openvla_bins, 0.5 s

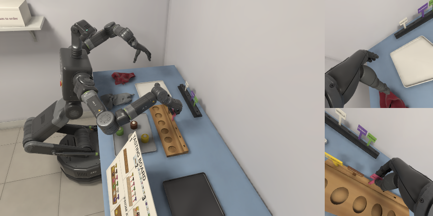R 71 29 1282, -4 70 72, 95 -19 23, 0, tips 13 38 124, 23 51 126, 5 52 126, -10 43 56, -22 42 51. L -148 -349 1526, -7 75 66, -91 21 -35, 96, tips 15 12 123, 21 -106 124, 4 -106 125, -13 -107 122, -28 -104 102. Base. Camera 1770, 7 -75 -66

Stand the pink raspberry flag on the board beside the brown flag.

127 133 132 128 128 128 0 128 128 128 128 128 128 128 128 128 128 128 128 128 128 128 128 128 128 128 128 128 255 128 128 128 128 128 128 128 128 128 128 128 128 128 128 128 128 128 128
